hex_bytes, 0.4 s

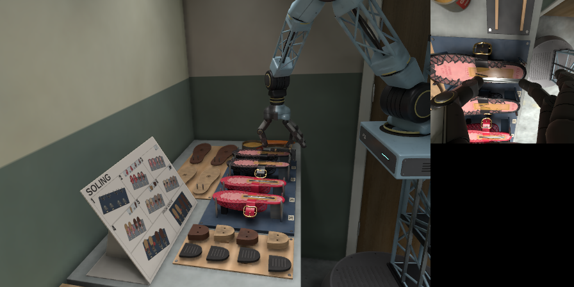R 244 486 1335, 1 100 0, 97 -1 -25, 75, tips 0 -52 176, 30 110 167, 0 46 178, -30 113 166. Camera 604, -2 33 94, 100 6 0

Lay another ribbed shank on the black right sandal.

3F27437F280D8047FC9B4800800800800800800800800800800800800
